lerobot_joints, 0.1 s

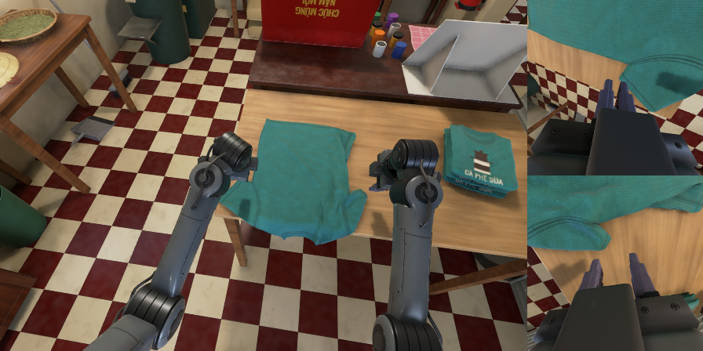R joints 31 0 3 85 -7 -98 -86, 643 -258 886, 30 -1 -95, 95 0 30, 42. L joints 28 -2 -13 87 -17 -93 -61, 633 122 878, 39 -1 -92, -92 0 -39, 10. Torso joints 387. Base. Head 8 58. Camera 228 10 1506, 53 7 -85, 14 -99 0
{"right_j1.pos": 31.2, "right_j2.pos": 0.0, "right_j3.pos": 3.1, "right_j4.pos": 84.7, "right_j5.pos": -7.5, "right_j6.pos": -98.4, "right_j7.pos": -85.7, "right_grip.pos": 45, "left_j1.pos": 28.5, "left_j2.pos": -2.4, "left_j3.pos": -12.6, "left_j4.pos": 87.1, "left_j5.pos": -16.5, "left_j6.pos": -92.7, "left_j7.pos": -60.8, "left_grip.pos": 11, "t1.pos": 386.7, "forward.pos": 0.0, "left.pos": 0.0, "turn_left.pos": 0.0, "pan.pos": 8.0, "tilt.pos": 57.9}

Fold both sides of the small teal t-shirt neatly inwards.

{"right_j1.pos": 30.9, "right_j2.pos": -0.1, "right_j3.pos": 3.3, "right_j4.pos": 83.9, "right_j5.pos": -7.6, "right_j6.pos": -101.4, "right_j7.pos": -85.7, "right_grip.pos": 45, "left_j1.pos": 26.6, "left_j2.pos": -2.9, "left_j3.pos": -11.7, "left_j4.pos": 88.3, "left_j5.pos": -17.0, "left_j6.pos": -94.8, "left_j7.pos": -61.3, "left_grip.pos": 11, "t1.pos": 386.7, "forward.pos": 0.0, "left.pos": 0.0, "turn_left.pos": 0.0, "pan.pos": 7.9, "tilt.pos": 57.9}
